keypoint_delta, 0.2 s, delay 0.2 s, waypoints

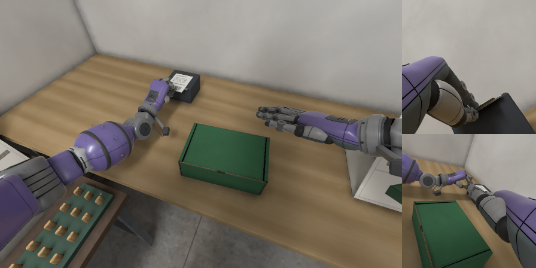R 181 332 234, -36 93 3, -50 -22 83, 28, tips 56 104 74, 26 141 100, 4 153 102, -18 145 97. L -107 424 588, 30 46 83, -16 89 -43, 0, tips 15 -38 124, 21 -51 126, 4 -52 125, -13 -49 122. Base. Camera 506, 0 76 65, 100 0 0

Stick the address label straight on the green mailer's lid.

R500501500502500496497498504t500500500i501503496m500499501r500500500 L499486499501502499501502499t502482493i499512495m501505498r501505499 B500500500
